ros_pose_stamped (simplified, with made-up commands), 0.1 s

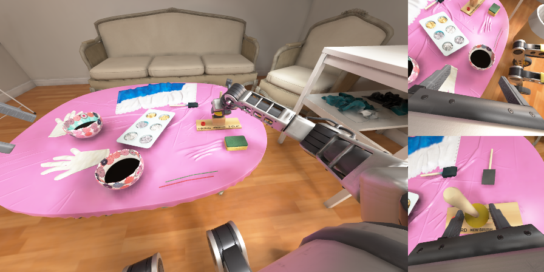R 650 -305 542, 69 -8 -72, -12 -99 -1, 58. L 494 294 708, 7 -64 -77, -99 -11 0, 110. Base. Head -20 42. Camera 118 -29 911, 69 -25 -67, -34 -94 0
right_pose: {position: {x: 0.6497, y: -0.3047, z: 0.5424}, orientation: {x: 0.927, y: -0.056, z: 0.372, w: 0.018}}
right_gripper: {position: 0.0579}
left_pose: {position: {x: 0.4937, y: 0.2943, z: 0.7075}, orientation: {x: 0.699, y: -0.629, z: 0.253, w: 0.228}}
left_gripper: {position: 0.1100}
base: {forward: 0.0000, left: 0.0000, turn_left: 0.000}
head: {pan: -0.351, tilt: 0.740}

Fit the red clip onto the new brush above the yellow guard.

right_pose: {position: {x: 0.6354, y: -0.3032, z: 0.5489}, orientation: {x: 0.926, y: -0.055, z: 0.372, w: 0.018}}
